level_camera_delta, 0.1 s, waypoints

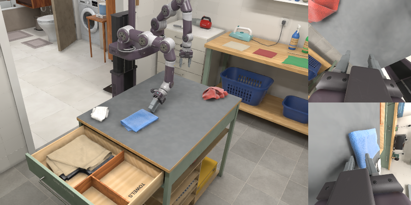R 27 1028 1581, -50 57 -65, -35 -82 -46, 34. L 276 868 1976, 0 100 0, -99 0 -11, 56. Base. Camera 1911, 2 52 85, 100 -4 0

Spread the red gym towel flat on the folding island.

R510491512500500500504 L500500500500501500500 B500500500
